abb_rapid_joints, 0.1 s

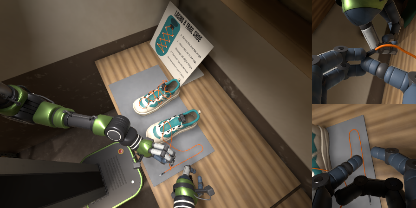R joints 20 -15 117 60 -82 69, 485 -220 185, 59 13 -80, -9 -97 -23, 0, tips 0 -11 146, 12 18 146, -12 -21 97. L joints -38 -15 106 33 -39 -22, 433 -142 244, 63 -77 13, -11 -26 -96, 0, tips 0 5 129, 12 -6 132, -12 -3 130. Torso joints 743. Base. Camera 361 -136 800, 19 37 -91, 89 -45 0
T_ROB_R: MoveAbsJ [20.1,-14.9,116.7,59.9,-82.3,68.5], vmax, fine, tool0;
T_ROB_R: g_MoveTo 0.0;
T_ROB_R: Set_thumb [0.0,-10.6,145.7];
T_ROB_R: Set_index [11.5,18.0,146.2];
T_ROB_R: Set_middle [-11.5,-21.5,97.4];
T_ROB_L: MoveAbsJ [-38.1,-15.3,106.5,32.6,-39.1,-22.4], vmax, fine, tool0;
T_ROB_L: g_MoveTo 0.0;
T_ROB_L: Set_thumb [0.0,4.5,128.8];
T_ROB_L: Set_index [11.5,-6.1,131.7];
T_ROB_L: Set_middle [-11.5,-3.1,130.0];
Set_torso [743.1];
Set_base [0.0,0.0,0.0];

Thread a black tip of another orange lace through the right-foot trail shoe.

T_ROB_R: MoveAbsJ [20.1,-12.4,109.8,66.9,-89.6,59.5], vmax, fine, tool0;
T_ROB_R: Set_thumb [0.0,-11.4,145.6];
T_ROB_R: Set_index [11.5,18.1,146.1];
T_ROB_R: Set_middle [-11.5,-22.0,97.1];
T_ROB_L: MoveAbsJ [-35.3,-13.8,93.8,52.5,-30.7,-38.0], vmax, fine, tool0;
T_ROB_L: g_MoveTo 0.4;
T_ROB_L: Set_thumb [0.0,2.3,127.7];
T_ROB_L: Set_index [11.5,-2.0,128.7];
T_ROB_L: Set_middle [-11.5,-1.4,128.9];
Set_base [0.0,-0.1,0.0];
